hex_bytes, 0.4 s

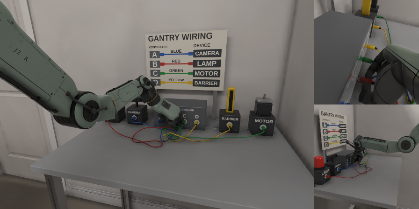R 60 366 865, 7 91 42, 92 10 -37, 1, tips 22 41 129, 25 67 131, 8 54 76, -13 52 68. Base. Camera 398, -1 29 96, 100 3 0

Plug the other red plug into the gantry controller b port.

83F7F6813800800800FF7800800800800800800800800800800800800800800800
